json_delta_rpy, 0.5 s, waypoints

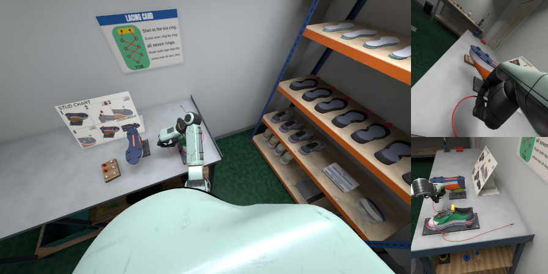R 597 -47 110, 11 20 -97, 33 92 22, 0, tips 23 48 127, 25 65 129, 8 53 84, -13 49 75. Base. Camera 94 -35 822, 51 -28 -81, -48 -88 0

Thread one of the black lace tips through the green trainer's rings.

{"arm": {"position": {"x": 3.8, "y": -30.8, "z": 33.5}, "rotation": {"roll": 16.8, "pitch": -0.9, "yaw": -26.8}, "thumb": {"thumb_x": 0.1, "thumb_y": 1.5, "thumb_z": -0.6}, "index": {"index_x": 0.2, "index_y": -1.3, "index_z": -0.8}, "middle": {"middle_x": 0.0, "middle_y": 0.0, "middle_z": 1.0}, "ring": {"ring_x": 0.0, "ring_y": 0.0, "ring_z": 0.7}}, "base": {"forward": 0.1, "left": 0.0, "turn_left": 0.0}}
